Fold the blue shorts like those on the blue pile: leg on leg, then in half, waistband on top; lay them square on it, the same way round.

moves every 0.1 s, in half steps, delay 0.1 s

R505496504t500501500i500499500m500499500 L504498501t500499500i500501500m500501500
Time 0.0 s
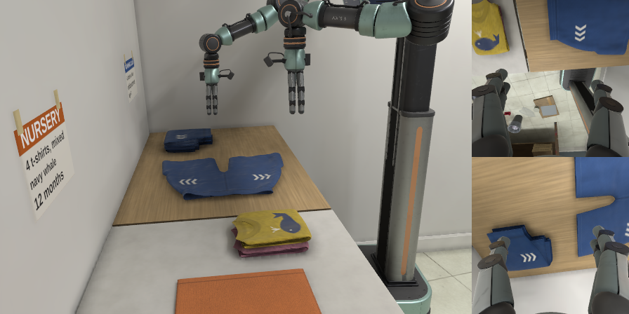C519 R475583628500600500496500400126t500425646i512574647m488574647e543492653 L537560526500600500504500600126t500575645i512426647m488426647e608506491

Rt500503501i500498501m500498501 L502498501t500497501i500503501m500503501
Rt500510504i500492503m500492503 L499498502499502502500t500490504i500508503m500508503
Rt500503500i500499500m500499500 L496500501499504502500t500497501i500501501m500501501
Rt500510503i500492502m500492502 L490502499499506504500t500490503i500508502m500508502
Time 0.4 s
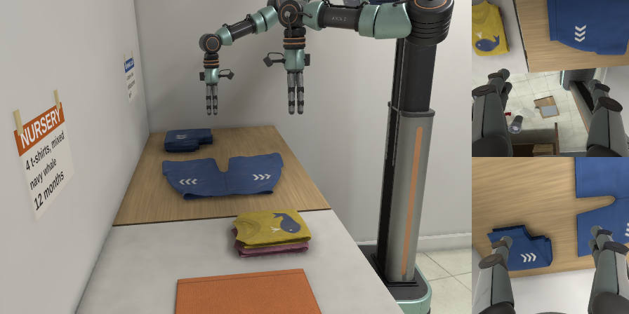C519 R475583628500600500496500400126t500428647i512571648m488571648e544493653 L537561526500600500505500600126t500572647i512429647m488429647e608507491

Rt500498497i500501498m500501498e497492501 L484504497498508506500t500502497i500500498m500500498
Rt500500498i500499498m500499498 L482506498500510506500t500501497i500501498m500501498
Rt500498497i500500498m500500498 L480508498498514506500t500502497i500500498m500500498
Rt500502499i500497499m500497499 L475510498498516506500t500497499i500503499m500503499
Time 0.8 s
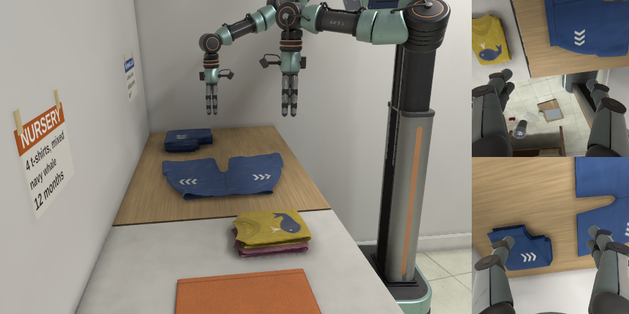C519 R475583628500600500496500400118t500432646i512567647m488567647e543492653 L533562526496600500512500599119t500568646i512433647m488433647e608510493

Rt500504500i500496500m500496500 L471512499498516508500t500495500i500504500m500504500
Rt500505500i500495500m500495500 L470512501498518508500t500495500i500504500m500504500
Ri500495500m500495500 L470514503496520507500i500504500m500504500
Ri500495500m500495500 L469516505496522505500t500498500i500504500m500504500
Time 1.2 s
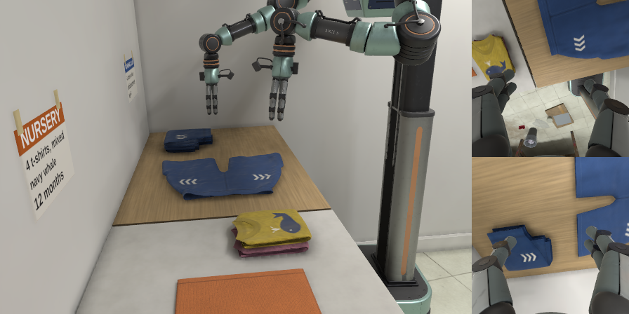C519 R475583628500600500496500400109t500437646i512562647m488562647e544492653 L526565525492600499525503597109t500563646i512437647m488437647e606518500

Rt500502500i500495500m500495500 L467516511496524505500t500498500i500504500m500504500
Rt500503500i500495500m500495500 L468516515496524505500t500497500i500504500m500504500
Rt500503500i500495500m500495500 L469518518495526503500t500497500i500505500m500505500
Rt500504500i500495500m500495500 L468518521496528501500t500496500i500505500m500505500
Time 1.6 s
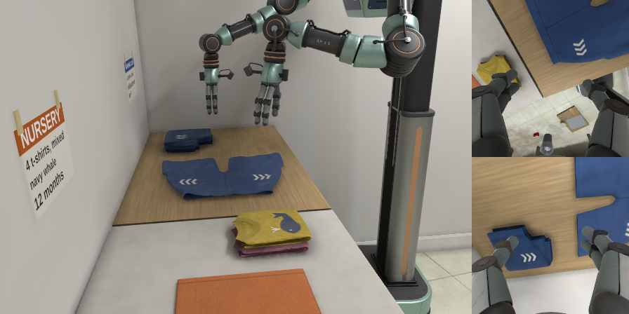C519 R475583628500600500496500400100t500440646i512557647m488557647e544492653 L518569527488599499541506591101t500560646i512442647m488442647e602527509

Ri500495500m500495500 L469518530496530501500i500505500m500505500
Rt500504500i500496500m500496500 L470518535496530501500t500496500i500505500m500505500
Ri500499500m500499500 L470516541496532499500t500492500i500505500m500505500
Rt500509500i500492500m500492500 L472514543497534497500t500496500i500505500m500505500
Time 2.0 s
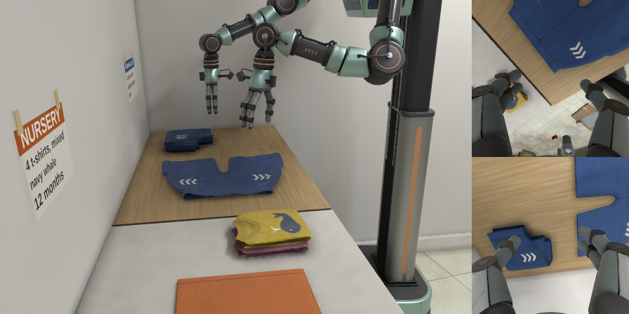C519 R475583628500600500496500400091t500443646i512552647m488552647e544492653 L512574533488599499558508581093t500557646i512447647m488447647e596535523

Rt500503500i500496500m500496500 L474512548497534497500t500492500i500505500m500505500
Rt500504500i500495500m500495500 L474510555497536497500t500498500i500505500m500505500
Rt500499500 L478506558497536497500t500493500i500505500m500505500
Rt500508500i500492500m500492500 L479502560497536495500t500498500i500505500m500505500
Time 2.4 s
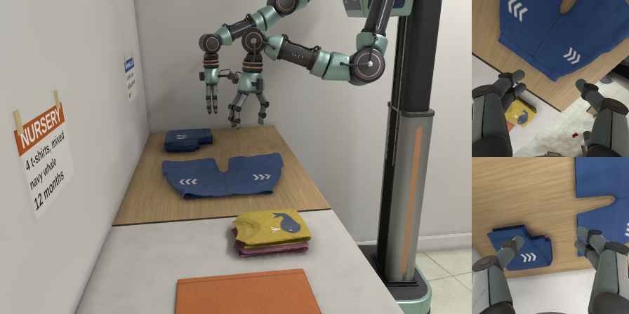C519 R475583628500600500496500400081t500449646i512547647m488547647e544492653 L505577544491600500579507560079t500550646i512453647m488453647e588539538

Rt500503500i500496500m500496500 L480500563497536495500t500498500i500505500m500505500
Rt500505500i500495500m500495500 L480496563499536496500t500498500i500505500m500505500
Rt500499500i500499500m500499500 L485494562499536496500t500492500i500505500m500505500
Rt500508499i500492499m500492499 L485492562499534496500t500494500i500505500m500505500
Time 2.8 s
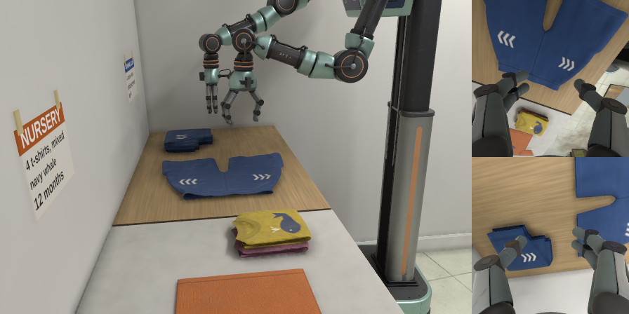C519 R475583629500600500496500400072t500453646i512542647m488542647e544492653 L501577556495600500592505540072t500547646i512458647m488458647e581540552

Rt500503500i500496500m500496500 L488490559499532497500t500486499i500512499m500512499
Rt500510500i500495500m500495500 L491488556499530497500t500495500i500504500m500504500
Rt500505500i500496500m500496500 L493488550499528497500t500495500i500504500m500504500
Rt500505500i500495500m500495500 L494486546499526497500t500496500i500503500m500503500
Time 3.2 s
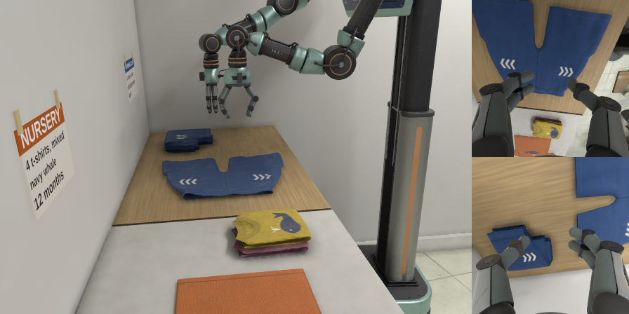C519 R475583629500600500496500400059t500460646i512536646m488536646e544492653 L497575570498600501599502513052t500535645i512467646m488467646e577538564

Rt500505500i500495500m500495500 L496488539499520497500t500488498i500510499m500510499
Rt500505500i500496500m500496500 L496490532501516498500t500496500i500503500m500503500
Rt500505500i500495500m500495500 L499492523501512498500t500489498i500508499m500508499
Rt500505500 L502494515500508500500t500500501i500500501m500500501
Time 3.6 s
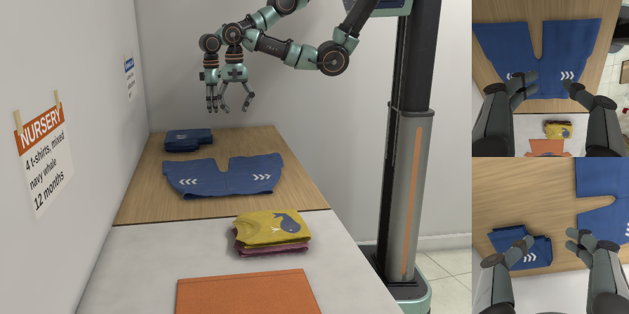C519 R475583629500600500496500400048t500466646i512531646m488531646e544492653 L496573578500600501600500499039t500528645i512472646m488472646e574536572

Ri500498500m500498500 L501496509500504500500t500502501
Rt500512497i500491498m500491498 L501496503500502500500
Rt500504499i500497500m500497500
Rt500499500i500501500m500501500 L502498501t500501500i500499500m500499500
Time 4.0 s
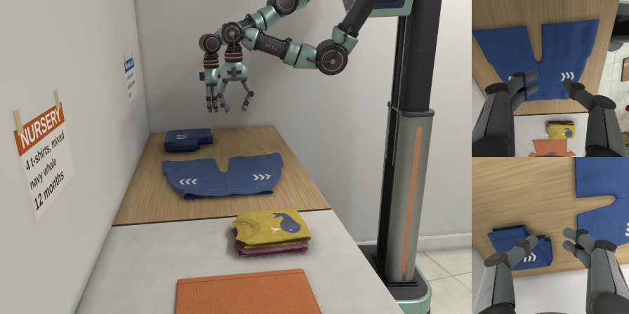C519 R475583629500600500496500400034t500474644i512525646m488525646e544492653 L496573579500600500600500496039t500529646i512473647m488473647e573535574

Rt500496501i500504501m500504501
Rt500497501
L504498501
hold
L506496502
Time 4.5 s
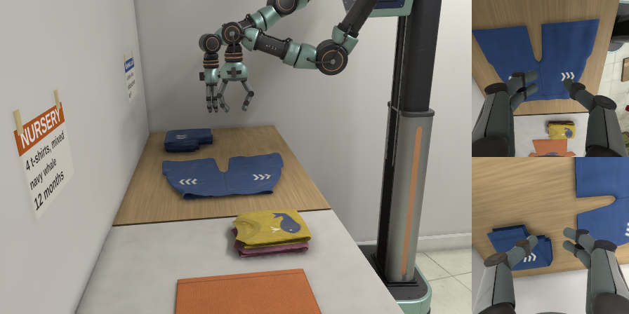C519 R475583629500600500496500400040t500471645i512528646m488528646e544492653 L496573579500600500600500496040t500529646i512472647m488472647e573535574

hold
hold
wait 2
R505496504500506500500
R504494508500514500500
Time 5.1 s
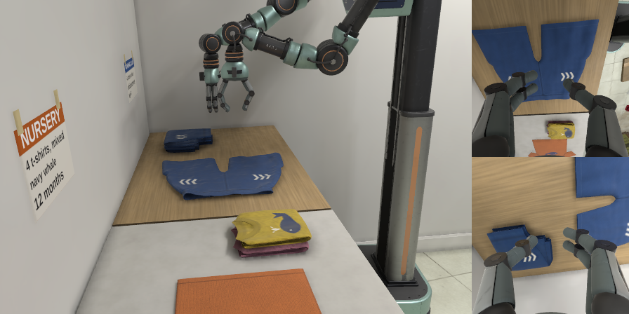C519 R475583629500600500496500400040t500471645i512528646m488528646e544492653 L496573579500600500600500496040t500529646i512472647m488472647e573535574

R502494513500522500500
R499492516497530501500e504520508
R500490521497538501500e508532509
R500490527500548500500e513534511
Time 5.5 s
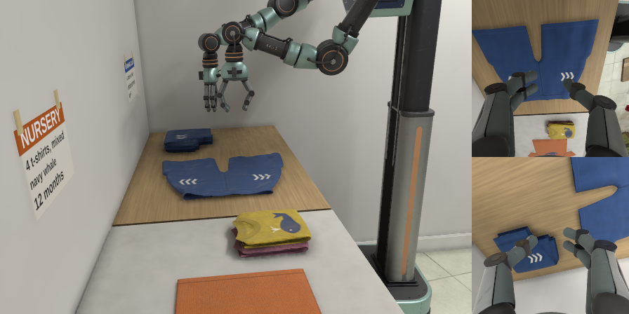C519 R473582630500600500480500402040t500471645i512528646m488528646e544495654 L496573579500600500600500496040t500529646i512472647m488472647e573535574

R500488532500554500500e513534512
R503488537500558500500
R506486540500560500500
R510486541500562500500
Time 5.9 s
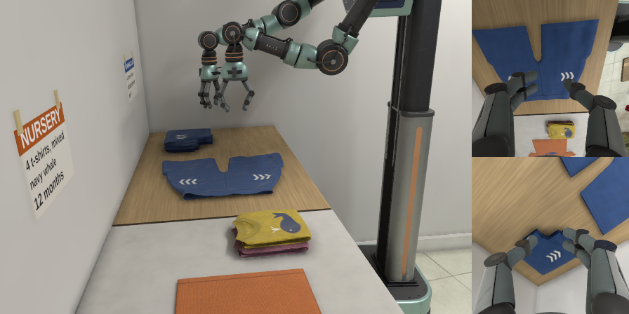C519 R472581637500600499444499417040t500471645i512528646m488528646e548504657 L496573579500600500600500496040t500529646i512472647m488472647e573535574

R513484544500564500500
R518482543500564500500
R522482543500562500500
R523484541501556498500
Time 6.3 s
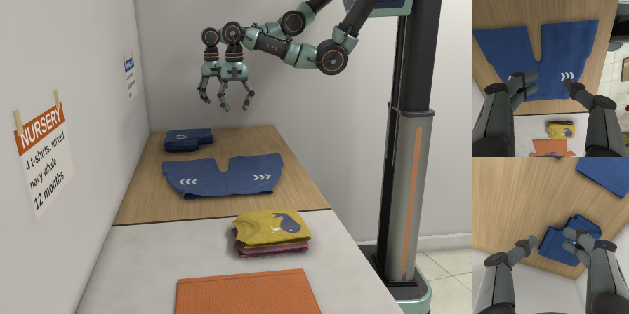C519 R474578646500600499413499452040t500471645i512528646m488528646e554513660 L496573579500600500600500496040t500529646i512472647m488472647e573535574

R522486536501552498500
R522486530500544500500
R521488528502538501500
R518488522503528499500
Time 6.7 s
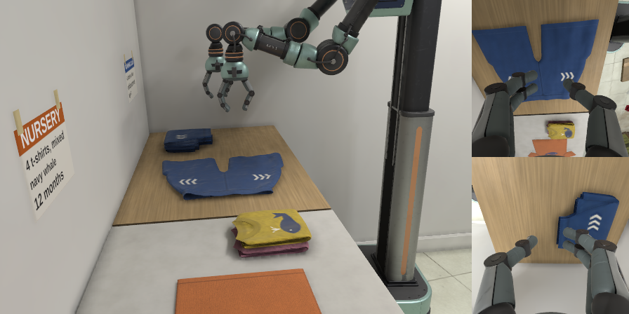C519 R478575653500600499401500485040t500471645i512528646m488528646e559520662 L496573579500600500600500496040t500529646i512472647m488472647e573535574

R514490515501520498500
R508496507500510500500
hold
R503498499
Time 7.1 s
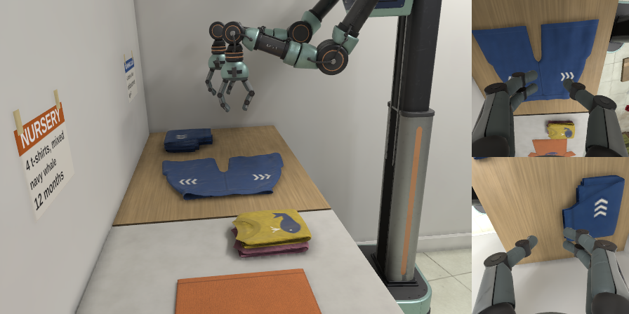C519 R481573657500600500400500504040t500471645i512528646m488528646e561522663 L496573579500600500600500496040t500529646i512472647m488472647e573535574

R503496499500500500500
hold
B501501501
B507506503
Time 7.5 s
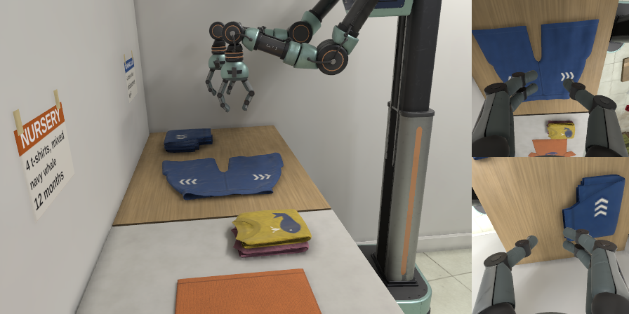C519 R481573657500600500400500504040t500471645i512528646m488528646e561522663 L496573579500600500600500496040t500529646i512472647m488472647e573535574

B516515507
B527525512
B535533515
B541539518
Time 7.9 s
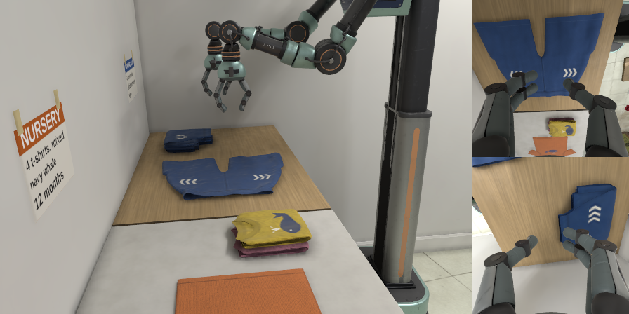C519 R475573650500600499400500502040t500471645i512528646m488528646e553522656 L492572573499600500600501498040t500529646i512472647m488472647e568535567

B545543520
B545543521
B543541520
B538537518
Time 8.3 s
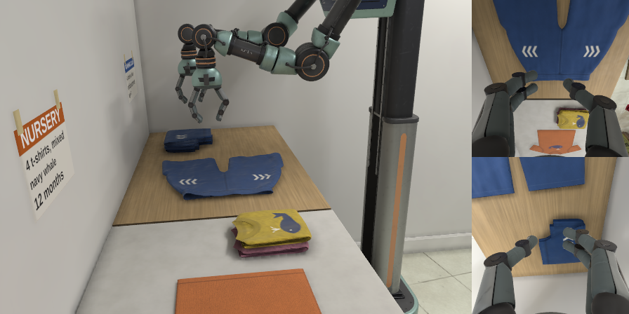C519 R453574622500600500400500496040t500471645i512528646m488528646e532522635 L474573545500600500600500503040t500529646i512472647m488472647e552535547

B533531515
B524523511
B515514507
hold
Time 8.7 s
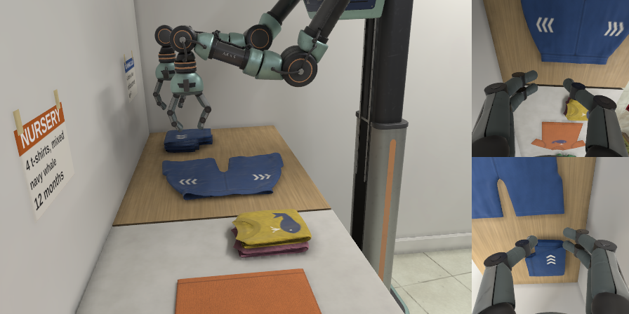C519 R438574600500600501400500492040t500471645i512528646m488528646e517522617 L462573524500600501600500508040t500529646i512472647m488472647e540535530

hold
hold
hold
hold
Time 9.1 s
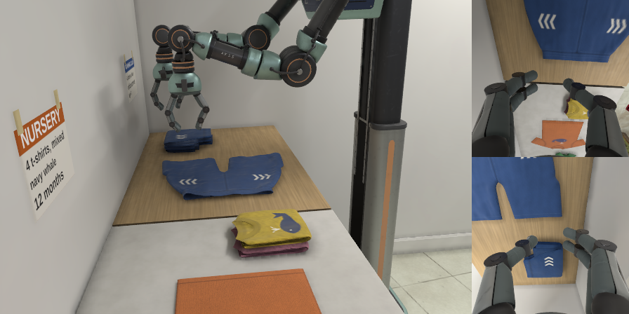C519 R438573599500600500400500491040t500471645i512528646m488528646e516522615 L463572524500600500600500508040t500529646i512472647m488472647e540535529

hold
hold
hold
hold
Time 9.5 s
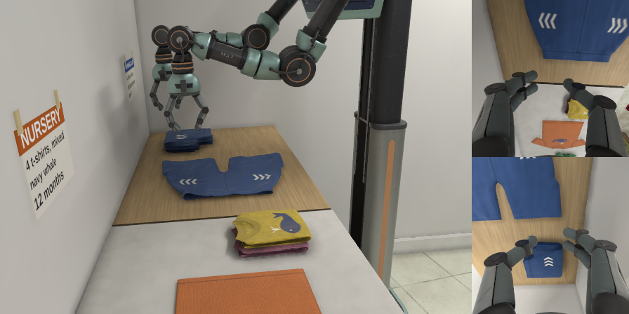C519 R437573598500600500400500491040t500471645i512528646m488528646e515522615 L462573523500600500600500509040t500529646i512472647m488472647e539535528

hold
hold
R500506500e495504502 L501506498e495506497
R500518500e495516502 L501520498e495518497
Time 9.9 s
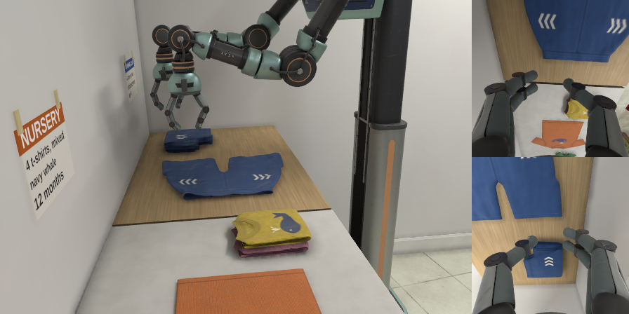C519 R437573599500600500400500491040t500471645i512528646m488528646e515522615 L462573524500600500600500509040t500529646i512472647m488472647e539535528

R502532501e496530500 L500532500e496532498
R504542502e497538501 L502542501e498540499
R504552502e497540501 L504550502e499542497
R504546500e497538501 L504546502e499540497
